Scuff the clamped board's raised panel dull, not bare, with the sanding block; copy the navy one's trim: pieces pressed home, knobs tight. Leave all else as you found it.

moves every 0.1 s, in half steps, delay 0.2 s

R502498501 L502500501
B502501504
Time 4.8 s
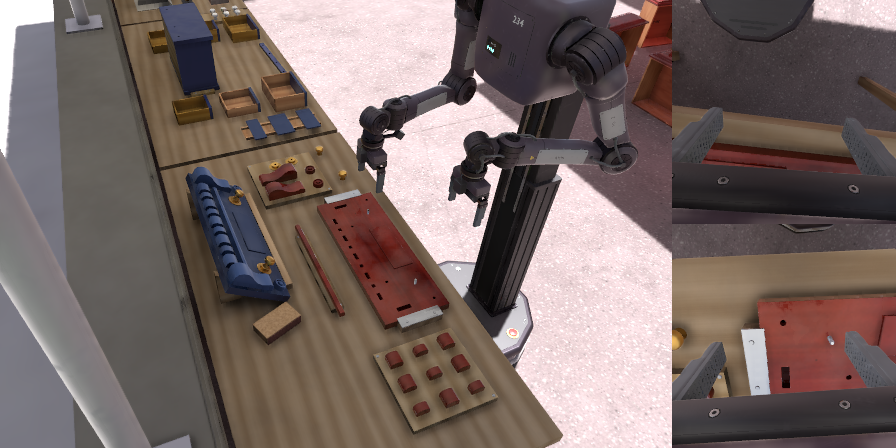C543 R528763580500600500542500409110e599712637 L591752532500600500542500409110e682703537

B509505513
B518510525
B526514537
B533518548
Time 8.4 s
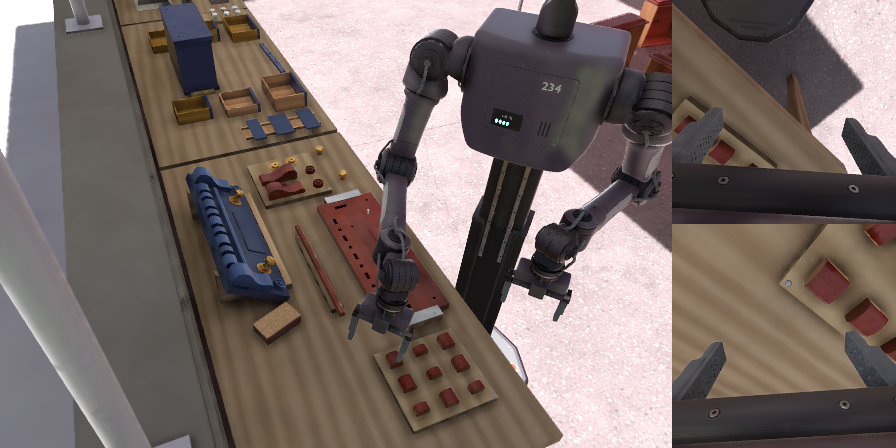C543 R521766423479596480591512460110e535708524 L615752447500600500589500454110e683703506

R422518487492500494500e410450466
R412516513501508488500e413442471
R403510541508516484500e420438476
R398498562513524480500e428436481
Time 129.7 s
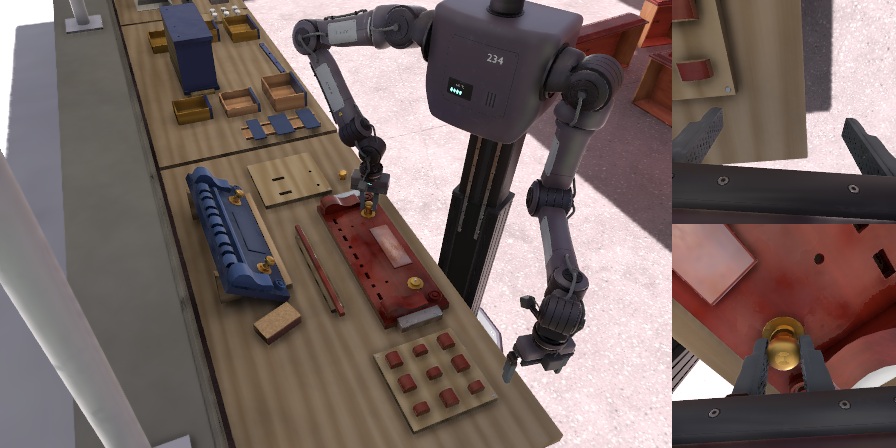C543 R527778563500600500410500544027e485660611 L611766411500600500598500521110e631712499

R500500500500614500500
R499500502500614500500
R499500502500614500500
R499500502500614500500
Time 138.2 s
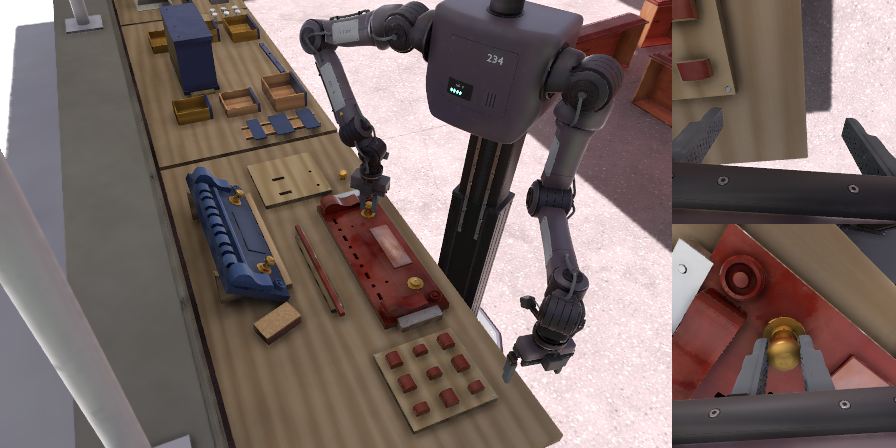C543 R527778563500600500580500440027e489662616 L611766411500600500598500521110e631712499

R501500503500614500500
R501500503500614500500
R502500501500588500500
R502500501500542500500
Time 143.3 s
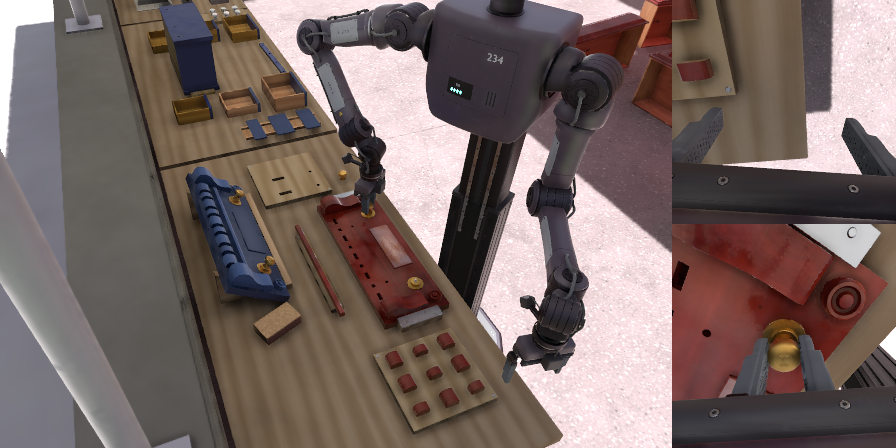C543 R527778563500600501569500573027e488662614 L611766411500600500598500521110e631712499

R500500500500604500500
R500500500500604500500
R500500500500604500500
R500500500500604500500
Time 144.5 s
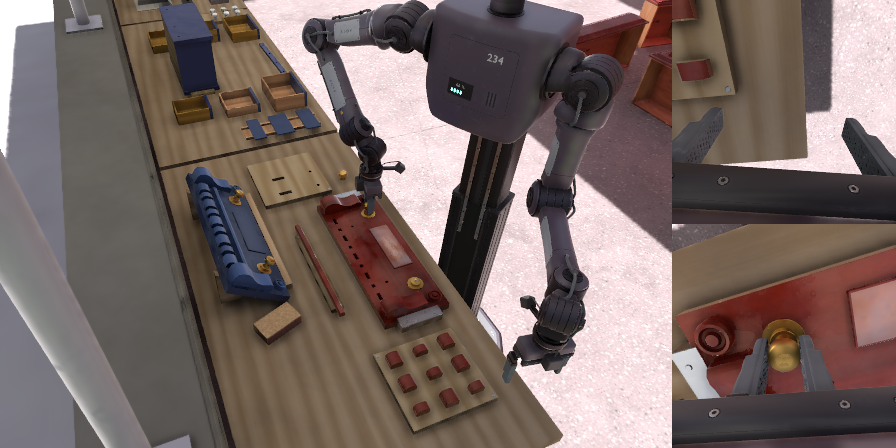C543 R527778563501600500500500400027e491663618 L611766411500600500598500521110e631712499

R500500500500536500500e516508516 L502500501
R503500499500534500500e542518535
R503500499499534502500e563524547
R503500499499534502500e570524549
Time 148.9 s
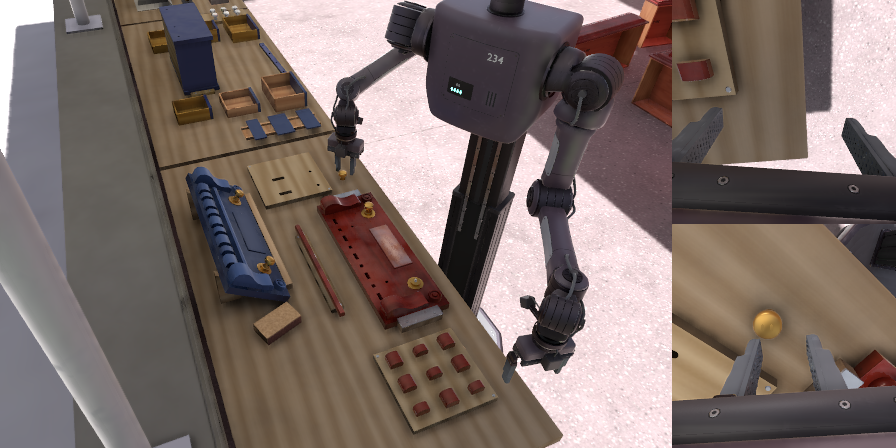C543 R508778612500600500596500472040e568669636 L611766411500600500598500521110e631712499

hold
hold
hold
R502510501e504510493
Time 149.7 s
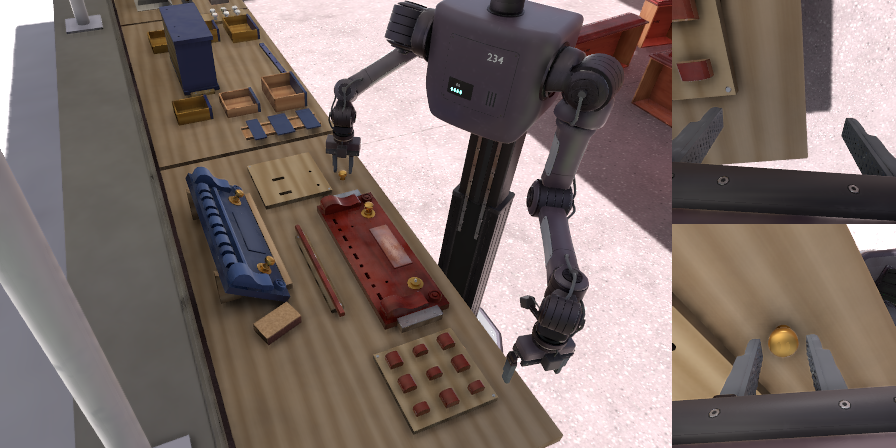C543 R507782614501600500599499486040e569673634 L611766411500600500598500521110e631712499

R502516501e510518485
R502508501e506508492
hold
hold
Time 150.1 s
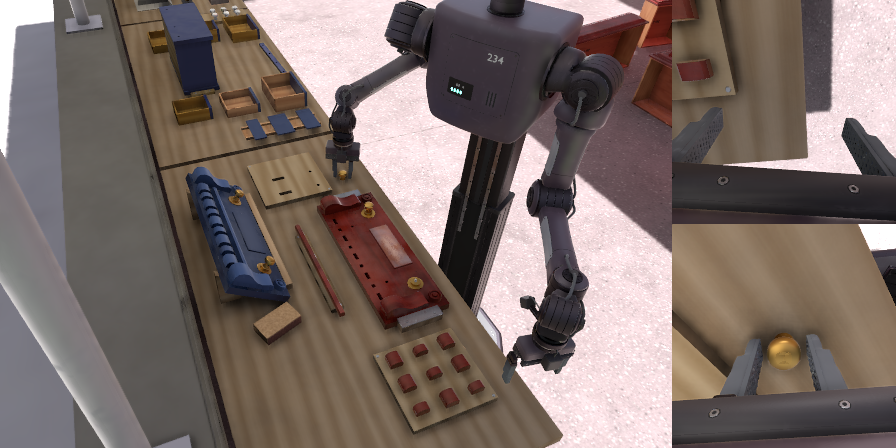C543 R507786614501600500599499486040e571678630 L611766411500600500598500521110e631712499

hold
R502498501500500500460
hold
hold
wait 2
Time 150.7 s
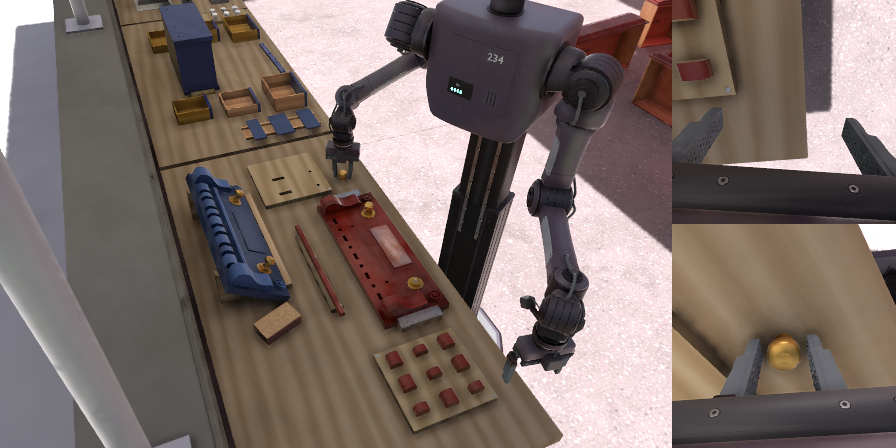C543 R507786614501600500599499486028e571678630 L611766411500600500598500521110e631712499

hold
R500490500e508502496
R500474500e521506487
R503452495499498502500e532510478
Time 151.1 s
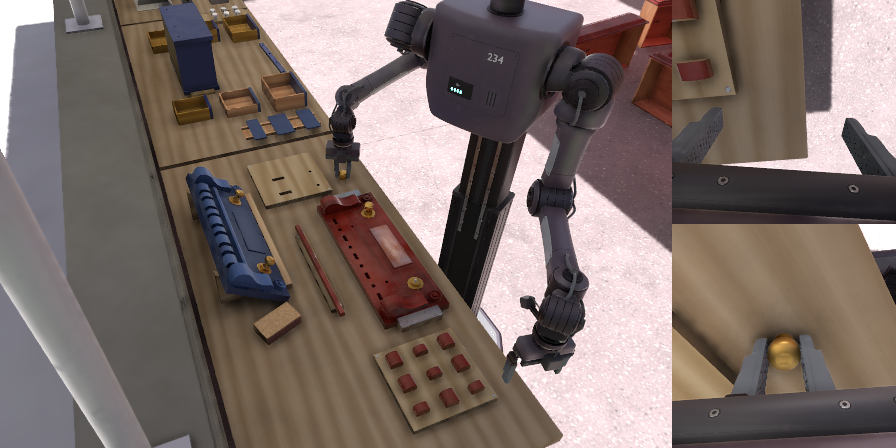C543 R507785615501600500599499486027e571678629 L611766411500600500598500521110e631712499

R507432490500494500500e539516466
R514426471500478500500e536508471
R527434441500456500500e526488491
R536456413500436500500e519482503
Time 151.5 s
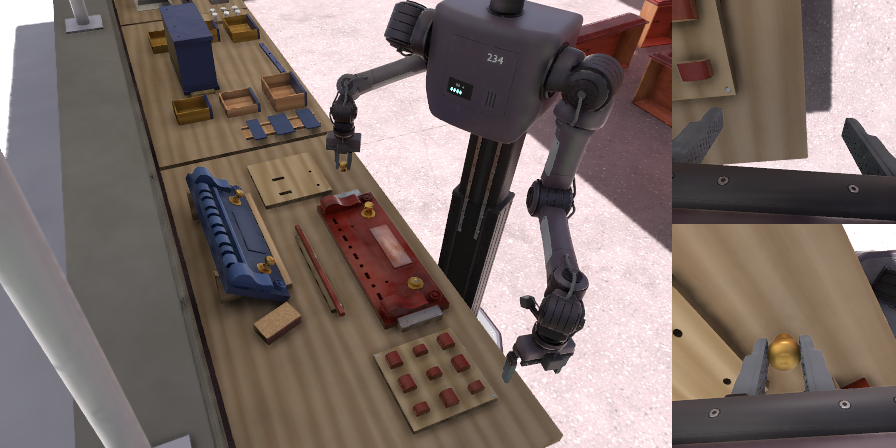C543 R508772611500600500600500494027e579680624 L611766411500600500598500521110e631712499

R544482395500422500500e524500482
R547498387500416500500e535514458
R546502384500416500500e524506471
R544502383498416499500e491492518
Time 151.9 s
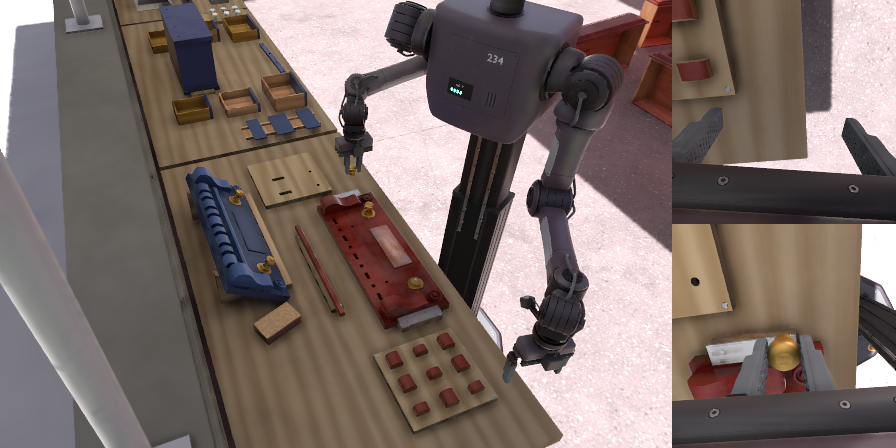C543 R517766589500600501587500549027e585679619 L611766411500600500598500521110e631712499

R545504386497416501500e439486555
R547504387497416501500
R548504388498414499500
R550504389498414499500
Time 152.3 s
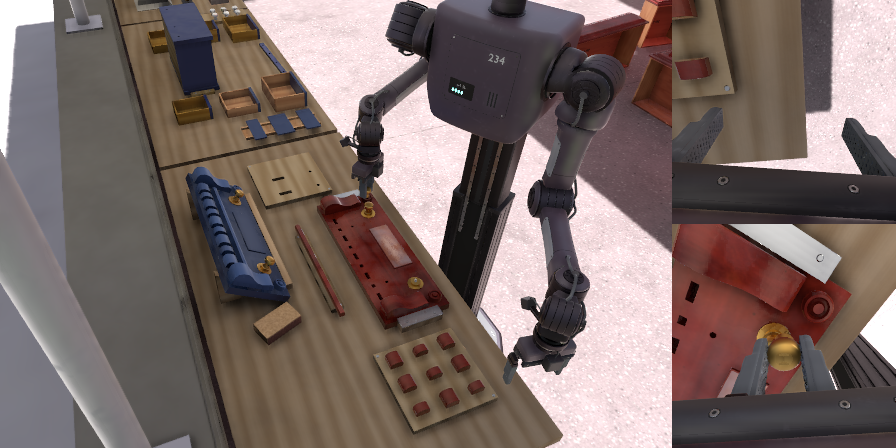C543 R527767562500600500540500592027e573679628 L611767411500600500598500521110e631712499

R548504388498416499500
R548504385500416500500
R549502384498414499500
R550502385498416499500
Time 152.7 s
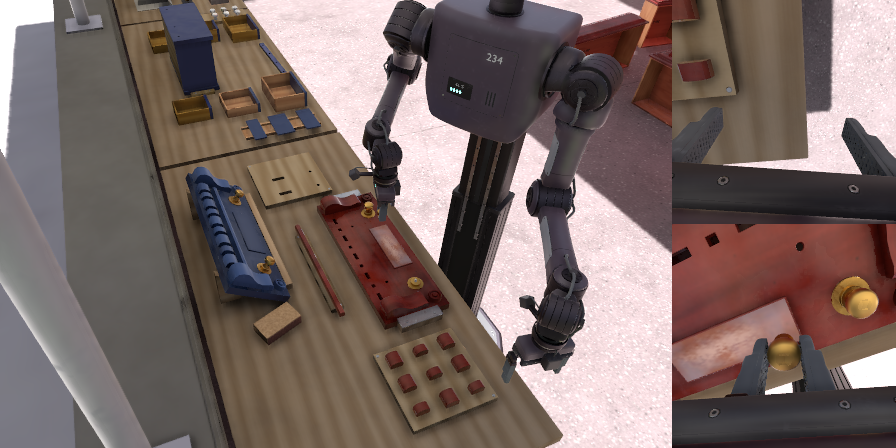C543 R538768537500600500475499597027e549694621 L610766411500600500598500521110e631712499

R549502386498416499500
R547502387500416500500
R548502385498416499500
R541506395498424499500
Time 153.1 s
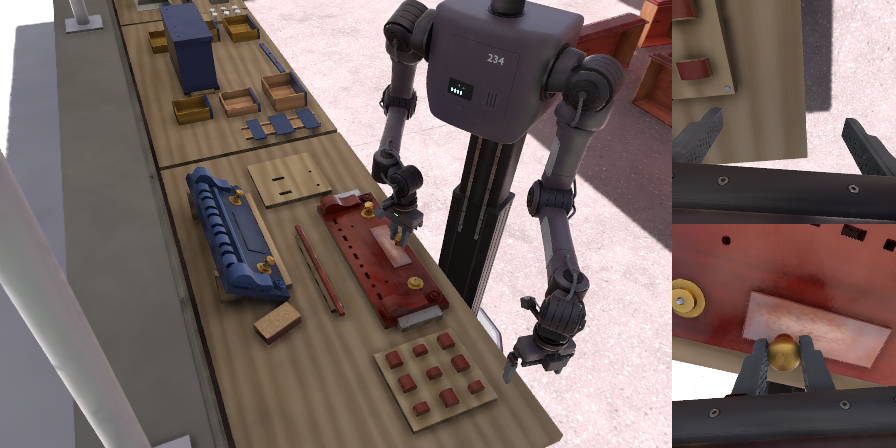C543 R548769511500600500421499561027e549708595 L611766411500600500598500521110e631712499

R535512415500436500500
R525518445498456499500
R511524476498480499500
R501522498
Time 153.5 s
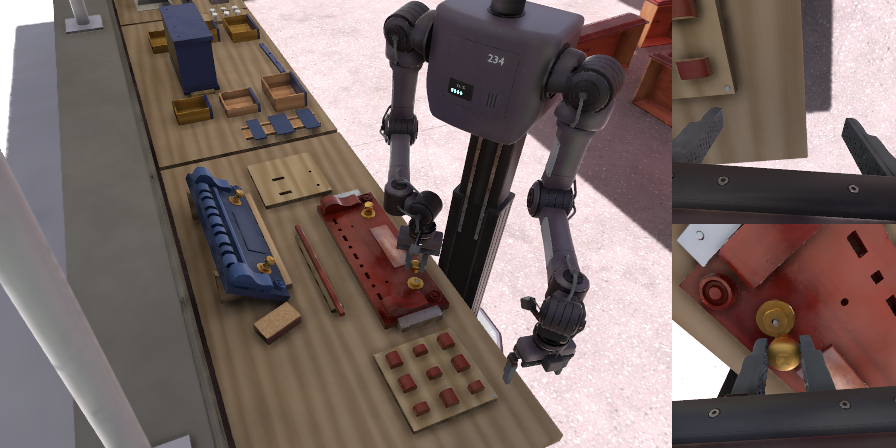C543 R556772492500600500401499516027e545712573 L611767411500600500598500521110e631712499

hold
hold
R499500502
hold
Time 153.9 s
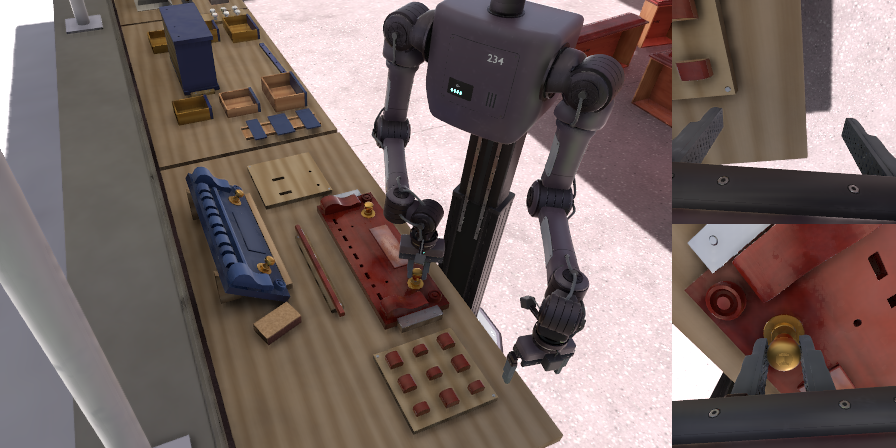C543 R556775491500600500401500514027e541712572 L611766411500600500598500521110e631712499

hold
R501498503
R499498504
R498498506
hold
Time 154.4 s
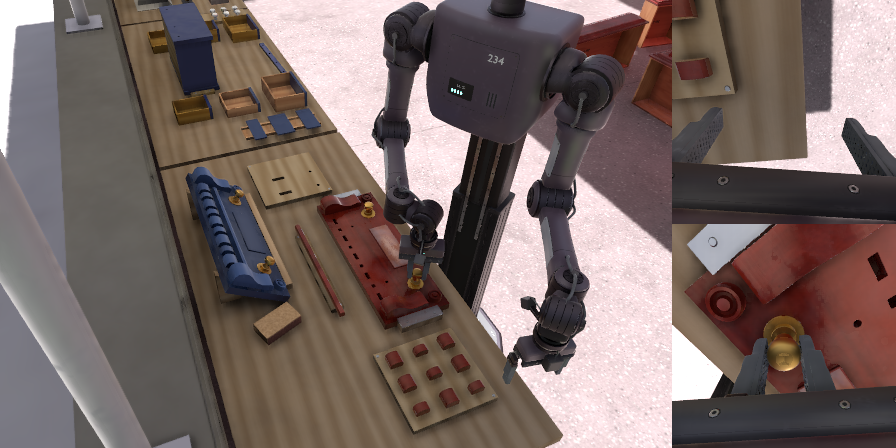C543 R556775491500600500401500515027e541712572 L611767411500600500598500521110e631712499

hold
hold
R499502502
R501504503
R501506503
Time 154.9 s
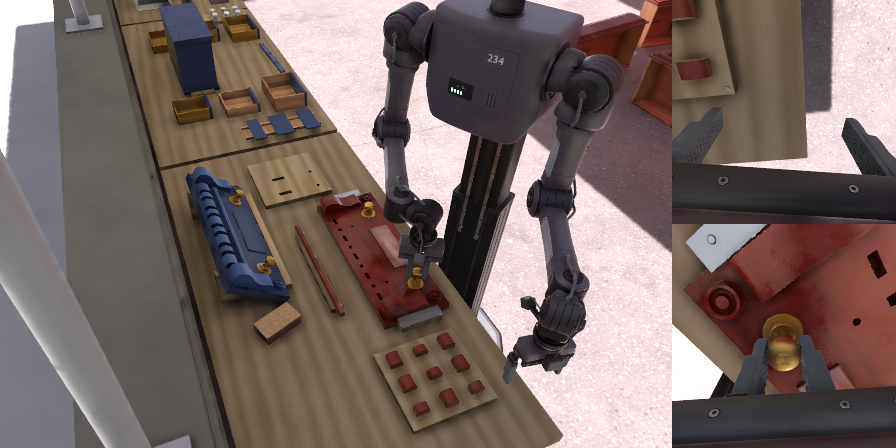C543 R556775491500600500401500515027e541712572 L611767411500600500598500521110e631712499

R501508503
R501508503
R501506503
hold
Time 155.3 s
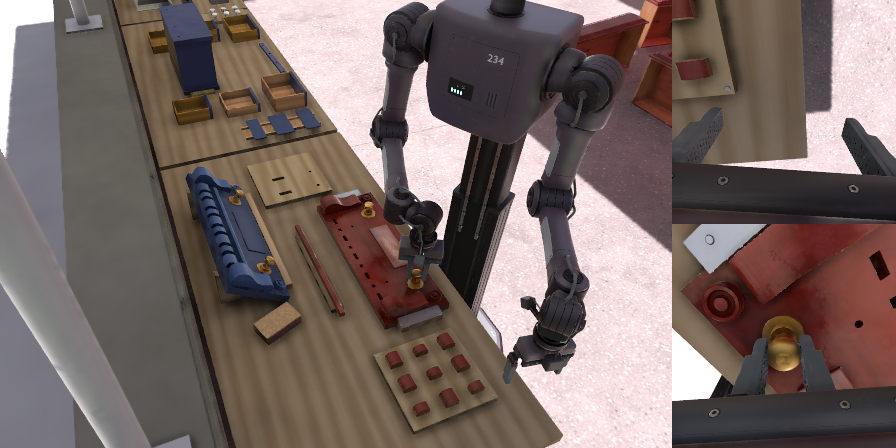C543 R556777491500600500401500515027e538712571 L611767411500600500598500521110e631712499

hold
hold
R501504503500546500500
R501504503500594500500
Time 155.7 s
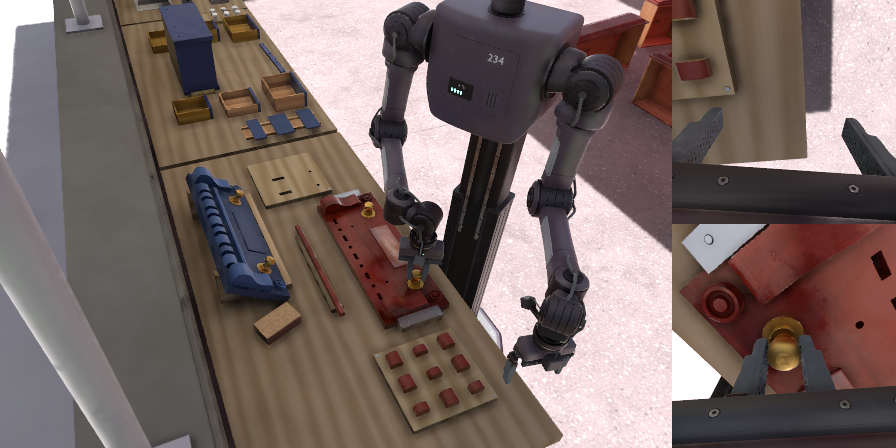C543 R556777491500600500401500515027e538712571 L611767411500600500598500521110e631712499

R501504503498610499500
R501504503498612499500
R501504503501614498500
R501504503501614498500
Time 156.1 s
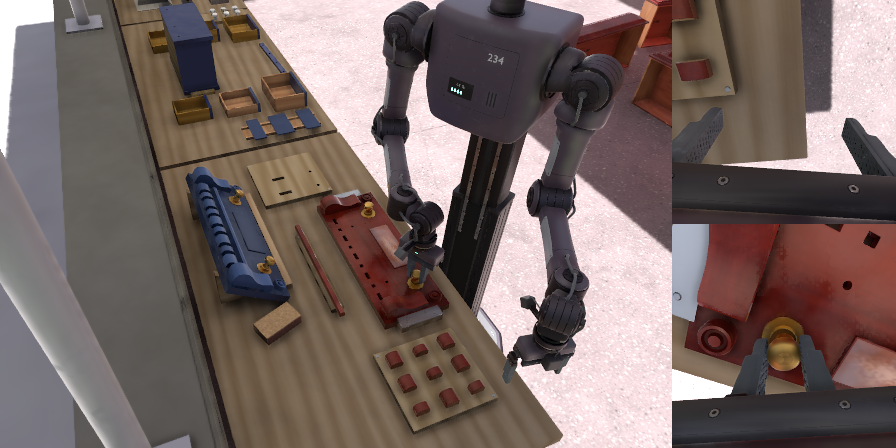C543 R556777491499600500439500580027e541712576 L611766411500600500598500521110e631712499

R501504503498612499500
R502504501498612499500
R502504501500612500500
R502504501500612500500
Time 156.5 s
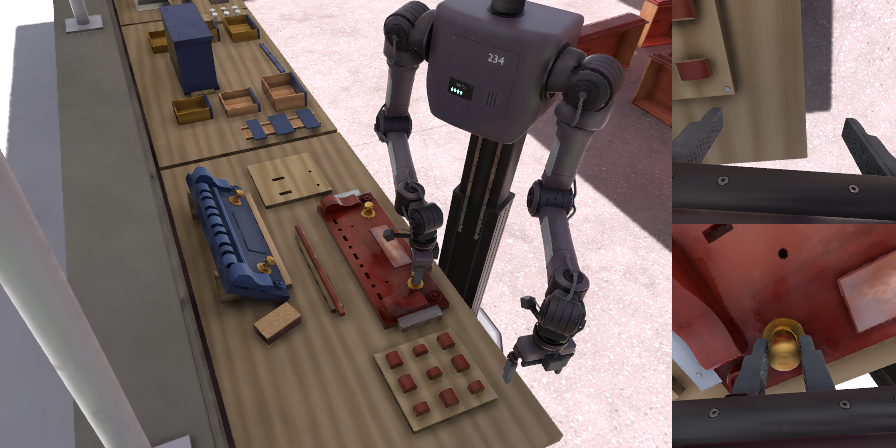C543 R556777491500600500521500598027e543712580 L611766411500600500598500521110e631712499

R502504501498614499500
R502504501498614499500
R500504500500612500500
R500504500500612500500
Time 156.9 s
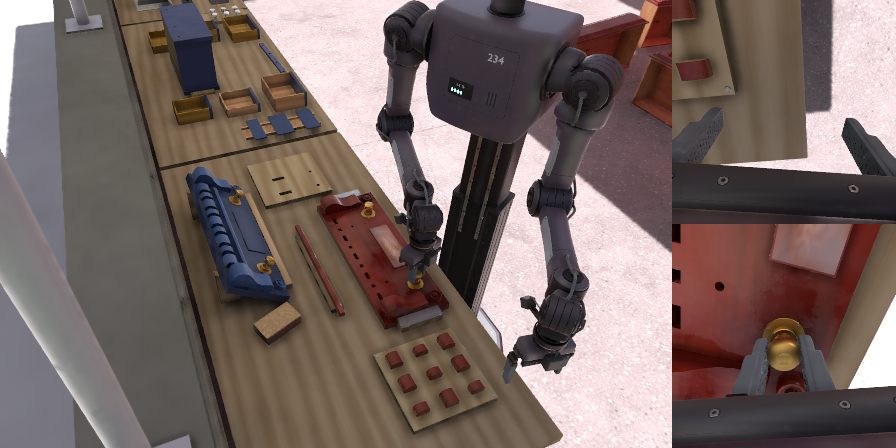C543 R556777492500600500588500548027e544712580 L611766411500600500598500521110e631712499

R500504500500614500500
R500504500500612500500e517502482
R500504500500612500500
R500504500500614500500
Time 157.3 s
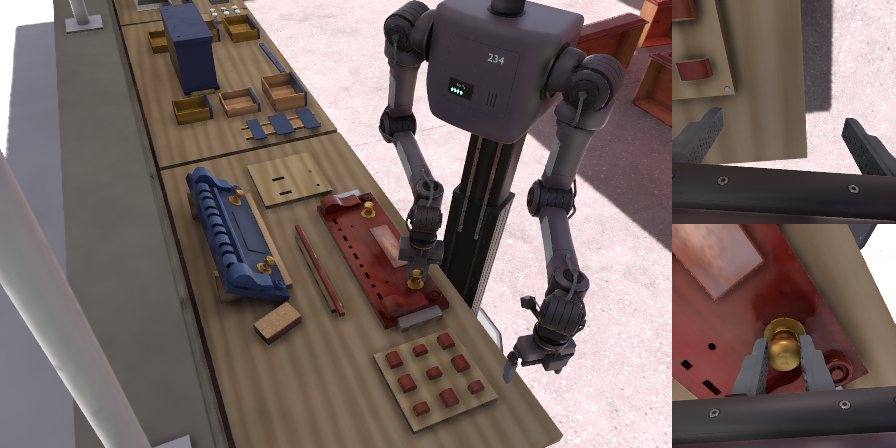C543 R556777492500600500594500466027e546712578 L611767411500600500598500521110e631712499

R500504500500612500500
R500504500500612500500
R499504502500612500500
R499504502500604500500
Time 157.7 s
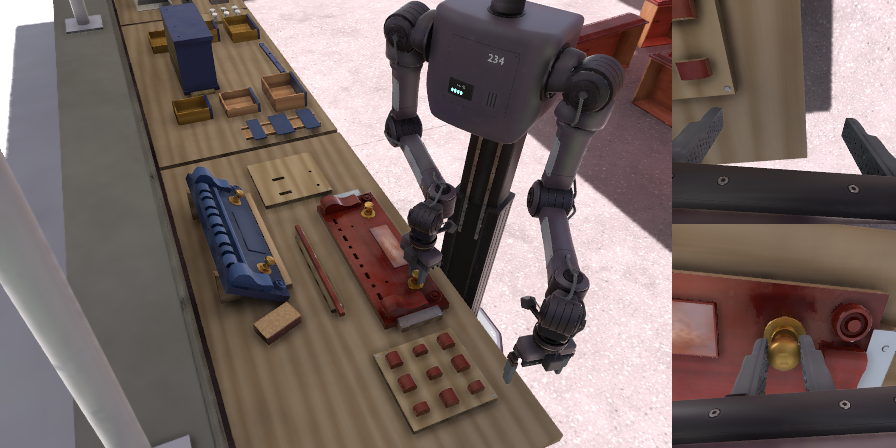C543 R556777491500600500535500406027e550712574 L611766411500600500598500521110e631712499

R499504502500566500500
R499504502500524500500
hold
hold
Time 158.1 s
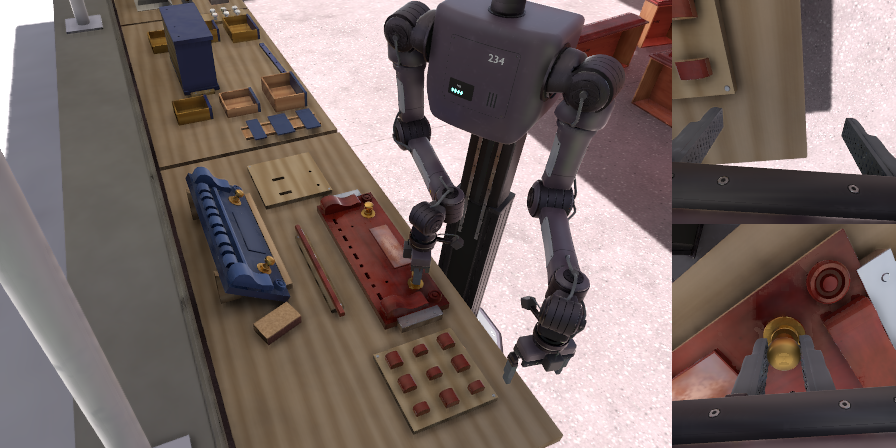C543 R556777491500600500486500401027e555711571 L611767411500600500598500521110e631712499

R499504502500500500510
hold
hold
hold
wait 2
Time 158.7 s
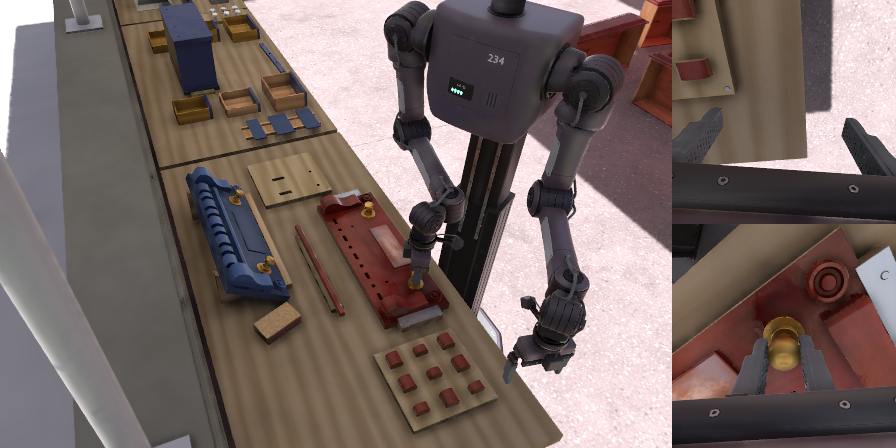C543 R556777491500600500486500401037e555711571 L611767411500600500598500521110e631712499

R501498503500492500500
R499498504500452500500
R499498504500408500500
R498500503500388500500
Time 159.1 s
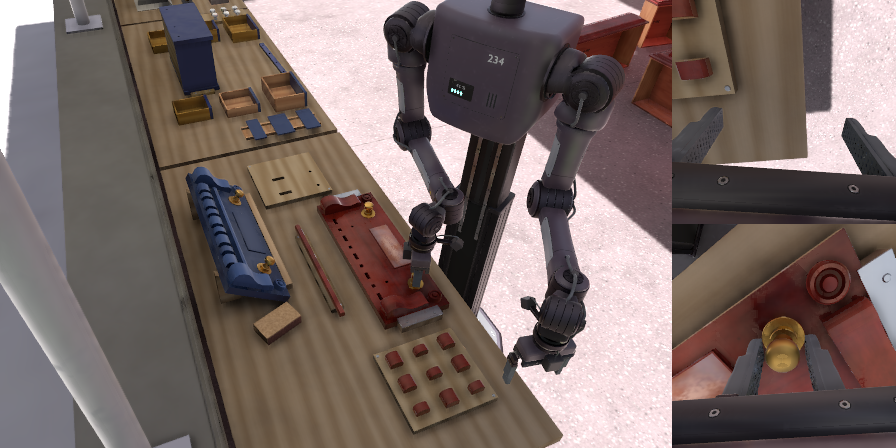C543 R556777491500600500502500400037e553712572 L611767411500600500598500521110e631712499

R499500502498386499500
R501498503498386499500
R501498503500386500500
R501500503500386500500
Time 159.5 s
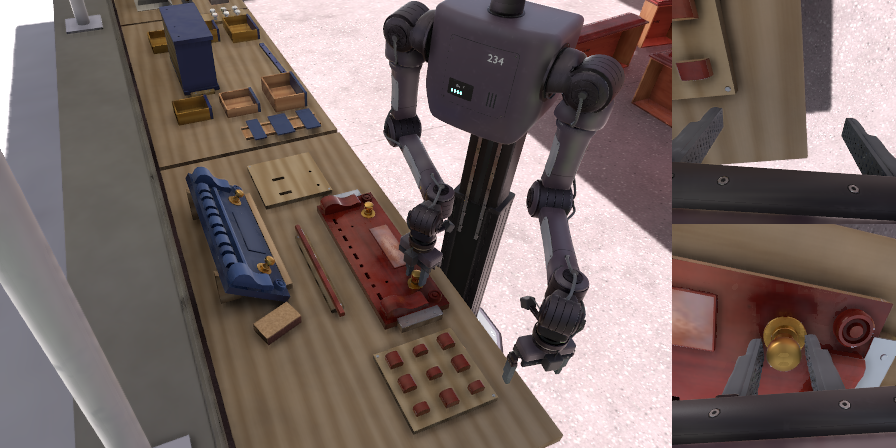C543 R556777491500600500578500438037e547712577 L611767411500600500598500521110e631712499

R499498502498386499500
R501498503498388499500
R501500503500388500500
R501500503500386500500
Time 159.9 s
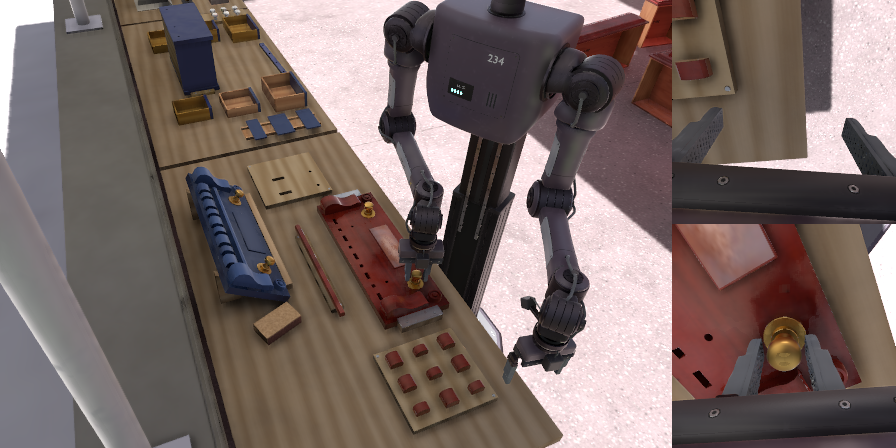C543 R556777491500600500598500521037e545712580 L611767411500600500598500521110e631712499

R499498502500386500500
R501498503500386500500
R501500503500386500500
R501500503501386498500
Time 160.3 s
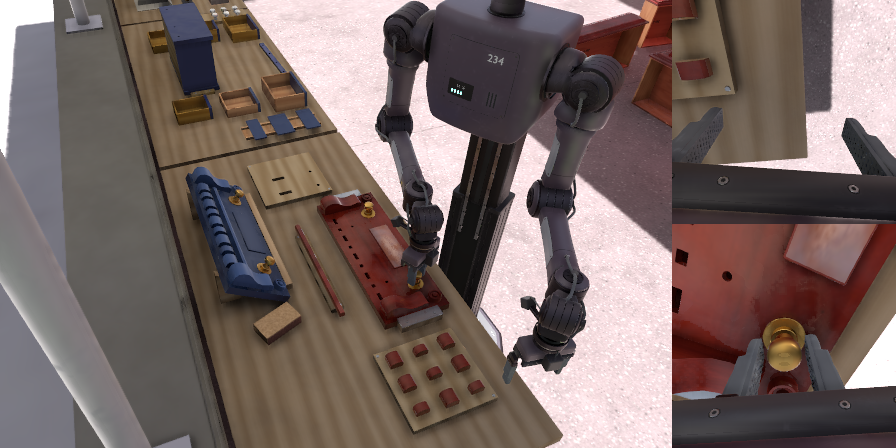C543 R556777491499600500546500589037e543712580 L611767411500600500598500521110e631712499

R499498502501386498500
R500498500498386499500
R502500501498386499500
R499500504500388500500e494500484
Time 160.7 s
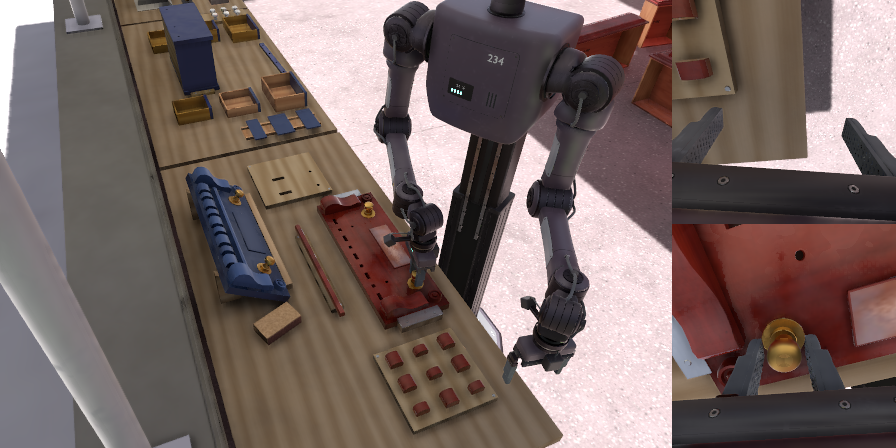C543 R556777491500600500460500591037e541712577 L611767411500600500598500521110e631712499

R501498503500388500500
R501498503500386500500
R501498503500386500500
R501500503500386500500
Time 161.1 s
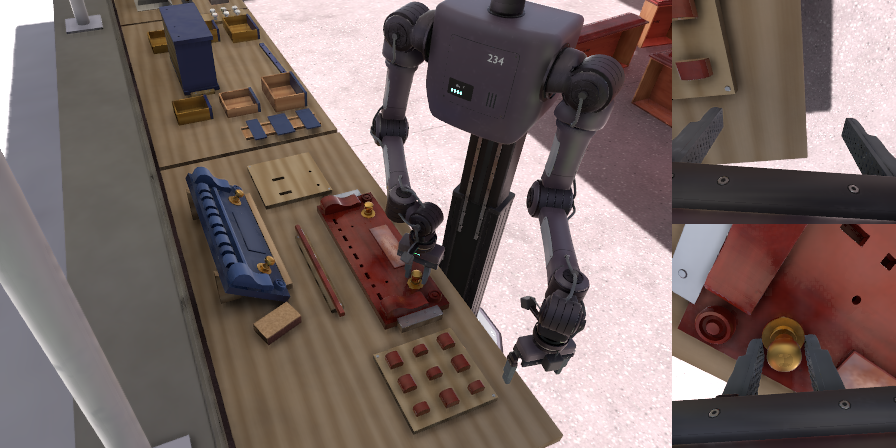C543 R556777491500600500404500527037e539712573 L611767411500600500598500521110e631712499

R499500502500386500500e483496474
R498500503501386498500e491496482
R502498504501394498500
R501498503500436500500
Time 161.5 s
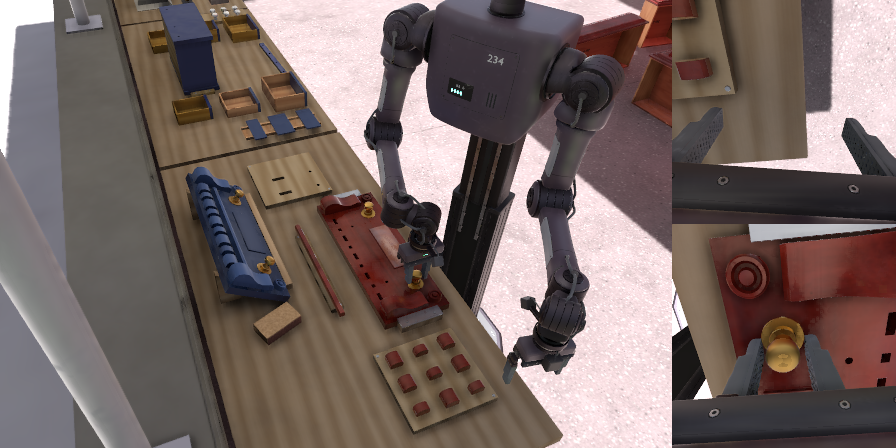C543 R556777491500600500418500442037e534711567 L611767411500600500598500521110e631712499

R499500502500480500500
hold
hold
R499498504500500500463
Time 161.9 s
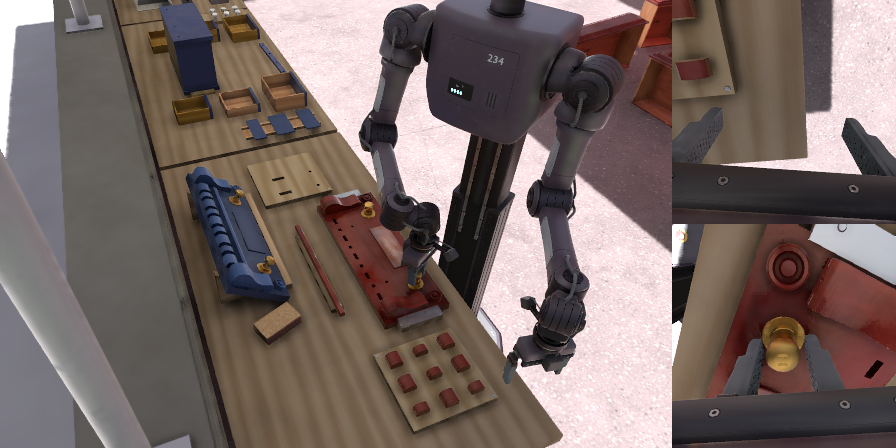C543 R556777491500600500438500421037e531710564 L611767411500600500598500521110e631712499

hold
hold
hold
hold
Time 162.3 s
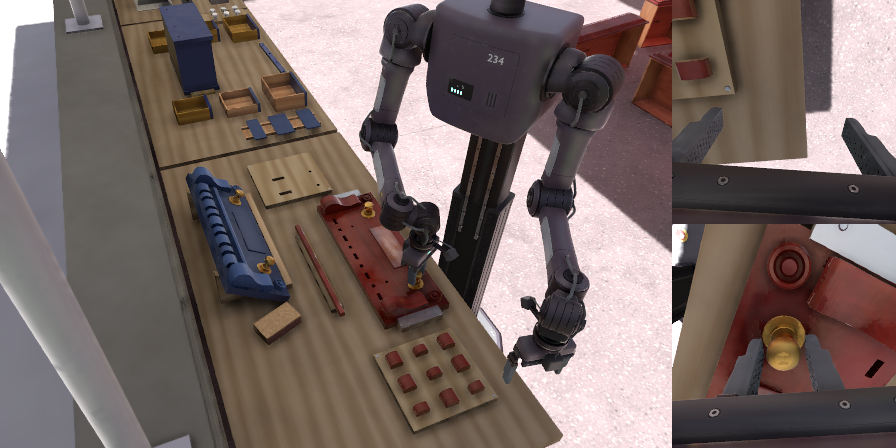C543 R556777491500600500438500421033e531710564 L611767411500600500598500521110e631712499

hold
R500500500500508500500
R500500500500548500500e523506516
R500500500500588500500
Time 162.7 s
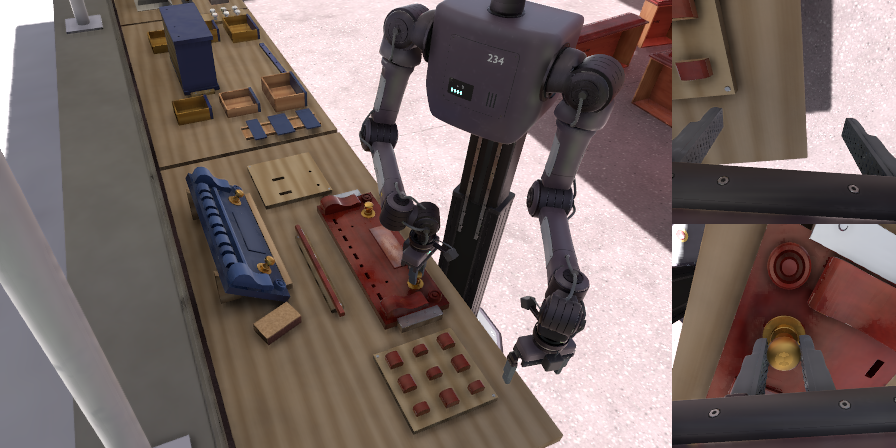C543 R556777491500600500437500423027e531710564 L611767411500600500598500521110e631712499

R500500500500606500500
R500500500500610500500
R500500500500610500500
R500500500500608500500
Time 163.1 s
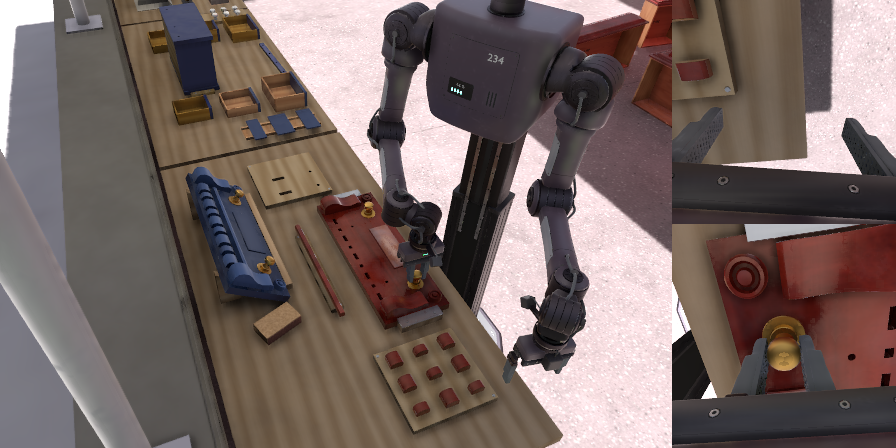C543 R556777491500600500401500487027e538712571 L611766411500600500598500521110e631712499

R500500500500608500500
R499500502500608500500
R499500502500608500500
R499500502500608500500
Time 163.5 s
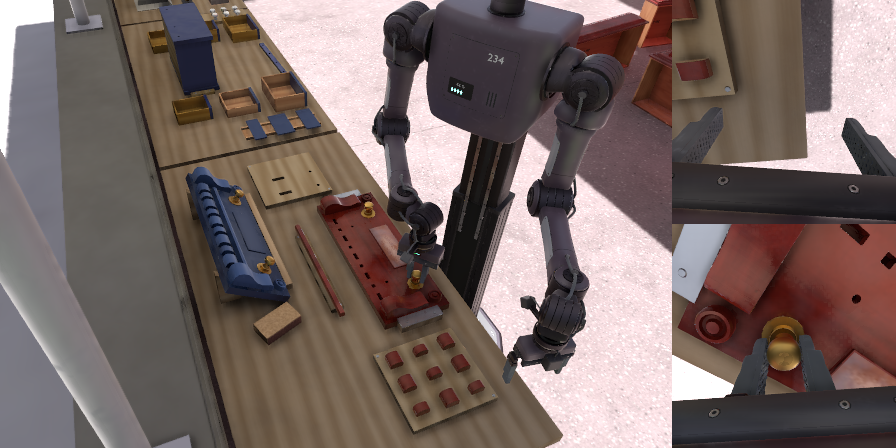C543 R556777491500600500424500565027e541712577 L611766411500600500598500521110e631712499

R499500502500608500500
R499500502500608500500
R499500502500608500500
R499500502500608500500
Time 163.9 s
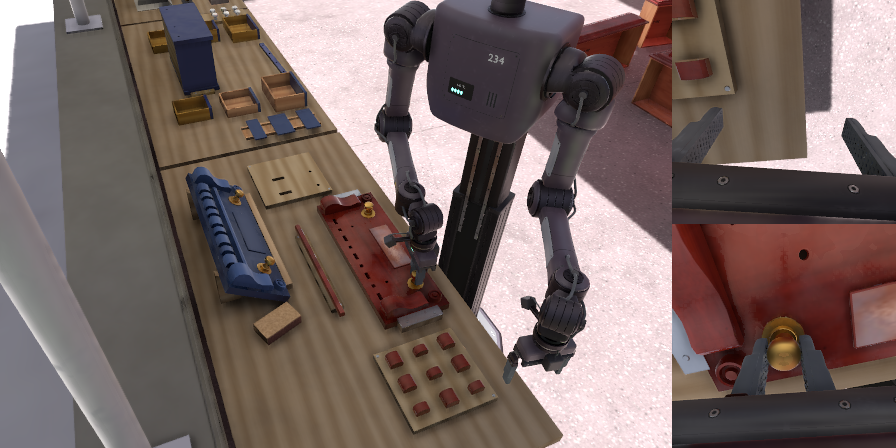C543 R556777491500600500498500600027e543711580 L611767411500600500598500521110e631712499

R499500502500606500500
R499500502500608500500
R499500502500608500500
R499500502500608500500
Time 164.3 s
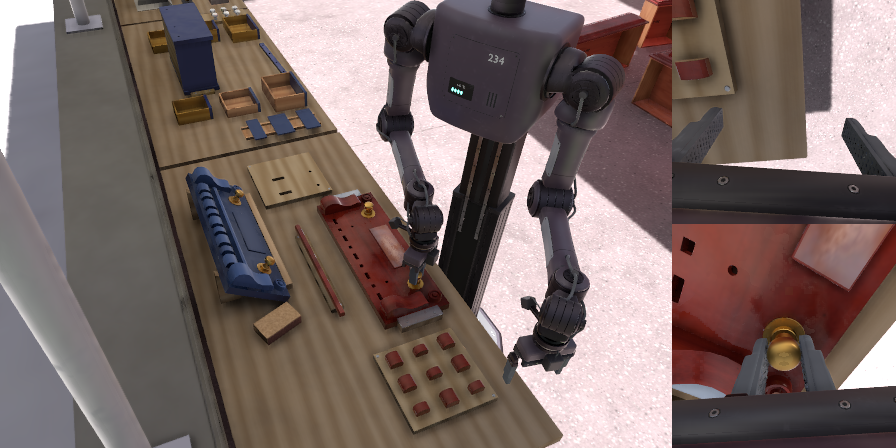C543 R556777491500600500573500569027e544711580 L611767411500600500598500521110e631712499

R499500502500608500500
R499500502500608500500e518502481
R499500502500608500500
R499500502500608500500
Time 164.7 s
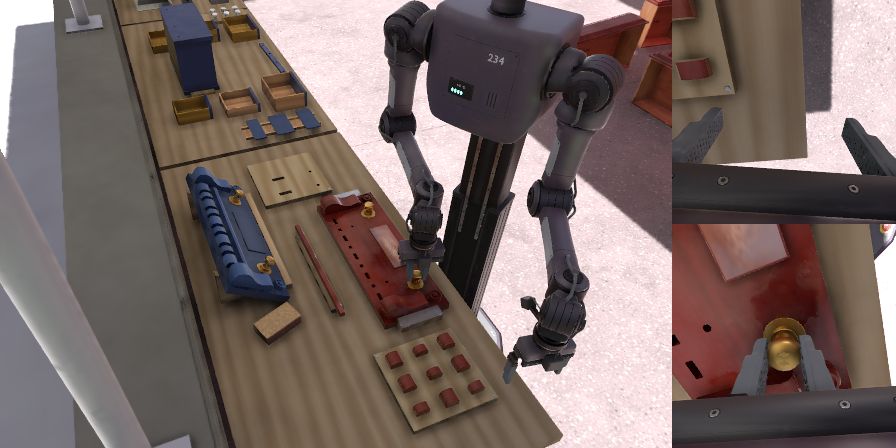C543 R556777491500600500600500492027e546712578 L611767411500600500598500521110e631712499

R499500502500608500500
R501500503500608500500
R499500502500608500500
R501500503500600500500
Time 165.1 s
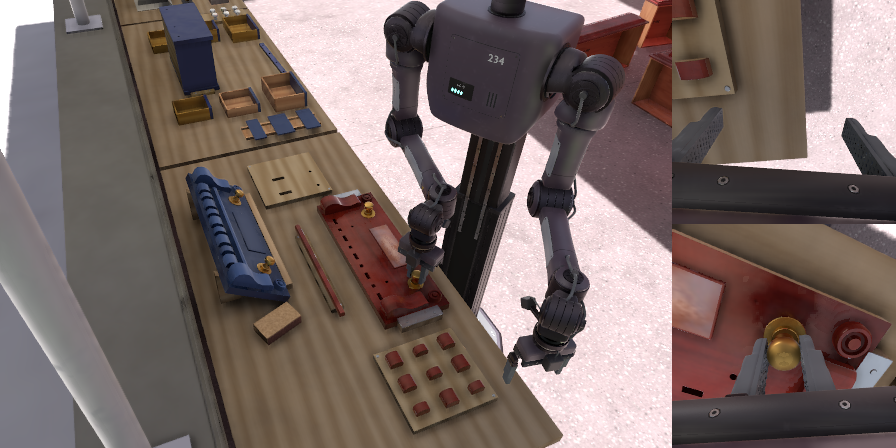C543 R556777491500600500560500420027e550712574 L611767411500600500598500521110e631712499

R501500503500560500500
R501500503500520500500
hold
hold
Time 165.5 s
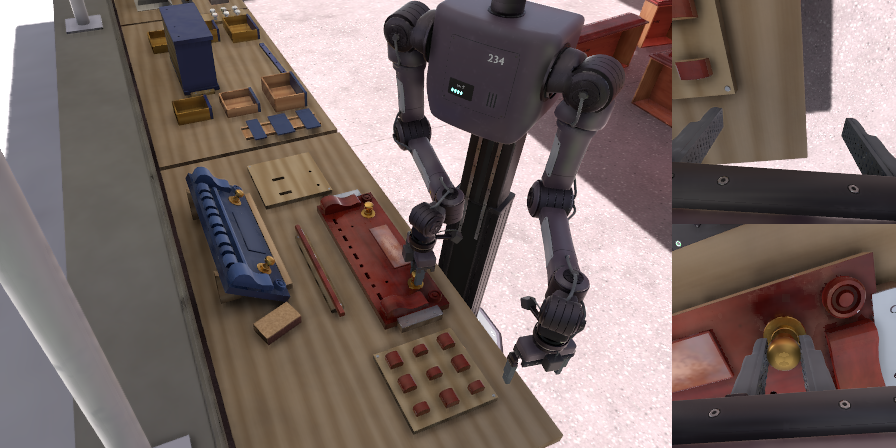C543 R556777491500600500516500401027e555711571 L611767411500600500598500521110e631712499

hold
R501500503500498500510
hold
hold
hold
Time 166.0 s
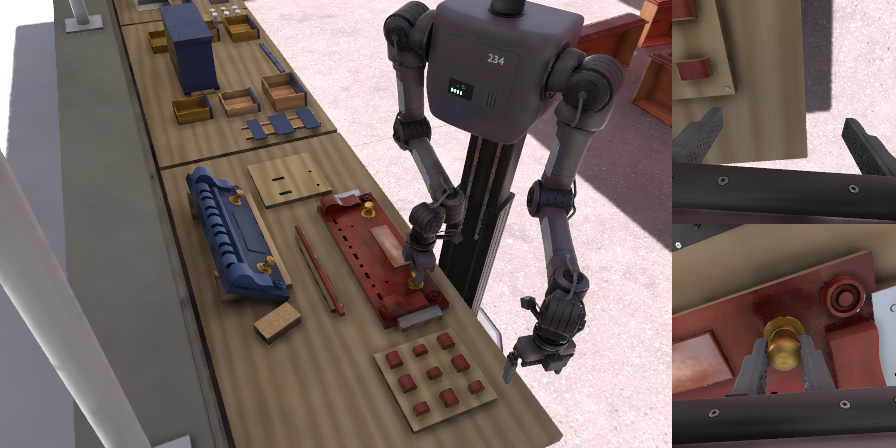C543 R556777491500600500517500401027e555711571 L611767411500600500598500521110e631712499

hold
hold
R499500502500492500500
R499498502498452499500
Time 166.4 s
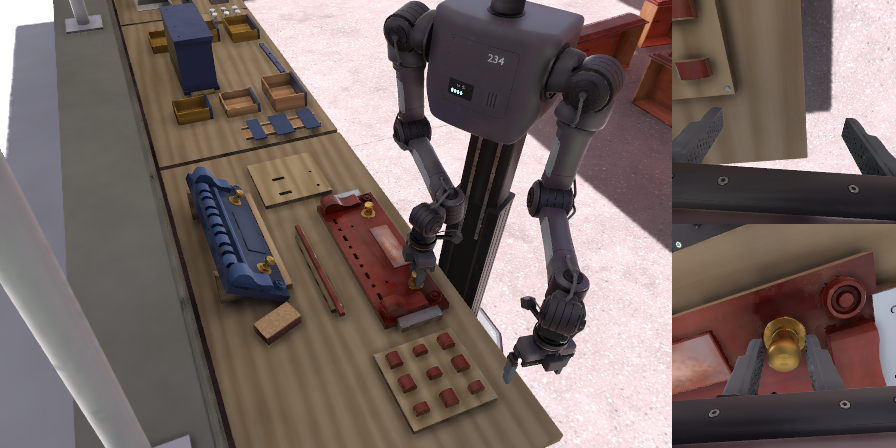C543 R556778491500600500517500401037e555711571 L611767411500600500598500521110e631712499

R499498502498408499500
R498500503500388500500
R499498502500386500500
R501498503500386500500
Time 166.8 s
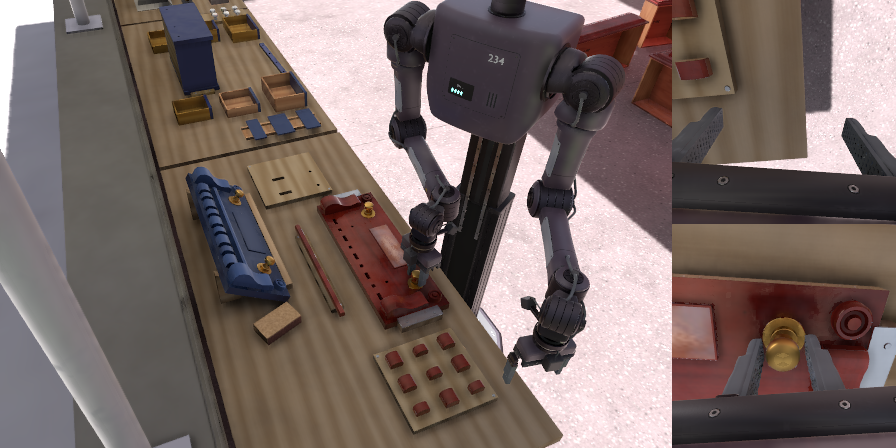C543 R556778491500600500569500428037e550712575 L611767411500600500598500521110e631712499

R501498503498386499500
R501500503498386499500
R501498503500388500500
R501498503500388500500
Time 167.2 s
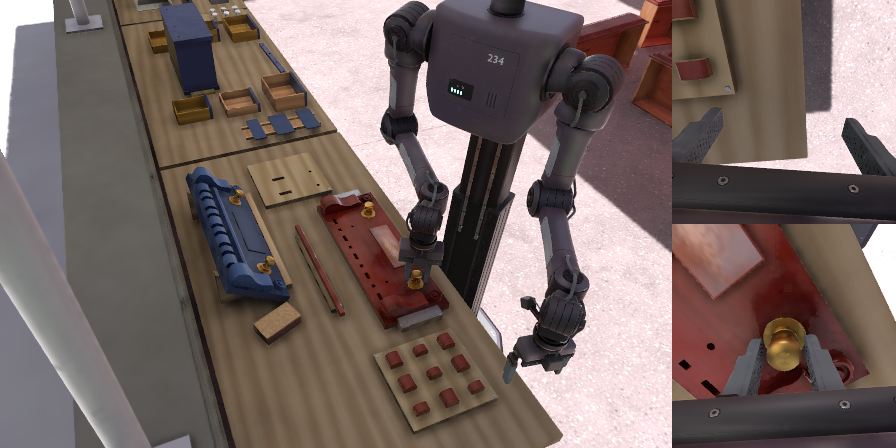C543 R556777491500600500600500509037e546712579 L611767411500600500598500521110e631712499

R499500502498386499500
R501500503500386500500
R501498503500386500500
R499498502501386498500
